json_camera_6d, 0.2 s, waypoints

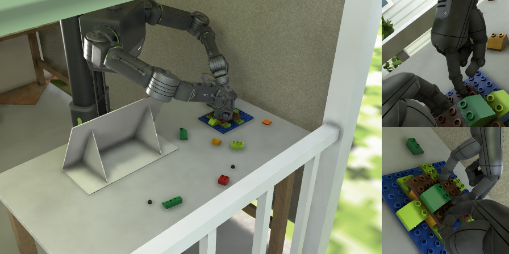R 124 -16 1919, -6 88 48, 56 -37 74, 0, tips 28 65 79, 25 92 102, 5 34 54, -8 32 50, -18 31 46. L 147 -74 1996, -12 87 48, -66 -43 62, 25, tips 13 -20 104, 19 -58 106, 4 -58 105, -8 -35 48, -18 -34 44. Base. Camera 1077, 0 -84 -55
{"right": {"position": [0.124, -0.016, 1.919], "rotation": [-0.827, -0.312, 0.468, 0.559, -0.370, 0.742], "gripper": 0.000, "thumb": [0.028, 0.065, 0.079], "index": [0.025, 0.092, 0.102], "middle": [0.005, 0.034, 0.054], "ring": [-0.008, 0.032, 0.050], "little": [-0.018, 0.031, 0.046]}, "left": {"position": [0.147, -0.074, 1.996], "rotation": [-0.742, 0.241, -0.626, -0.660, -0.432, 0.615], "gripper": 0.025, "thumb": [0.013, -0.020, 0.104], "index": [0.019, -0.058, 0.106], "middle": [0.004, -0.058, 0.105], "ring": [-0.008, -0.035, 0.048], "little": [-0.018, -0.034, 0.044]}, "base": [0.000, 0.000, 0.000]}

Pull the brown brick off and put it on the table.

{"right": {"position": [0.120, -0.002, 1.922], "rotation": [-0.827, -0.307, 0.471, 0.556, -0.317, 0.769], "gripper": 0.000, "thumb": [0.028, 0.065, 0.079], "index": [0.021, 0.067, 0.106], "middle": [0.005, 0.034, 0.054], "ring": [-0.008, 0.032, 0.050], "little": [-0.018, 0.031, 0.046]}, "left": {"position": [0.148, -0.079, 1.993], "rotation": [-0.750, 0.235, -0.618, -0.657, -0.367, 0.659], "gripper": 0.011, "thumb": [0.018, -0.057, 0.086], "index": [0.017, -0.035, 0.097], "middle": [0.004, -0.039, 0.097], "ring": [-0.008, -0.035, 0.048], "little": [-0.018, -0.035, 0.043]}, "base": [0.000, 0.000, 0.000]}
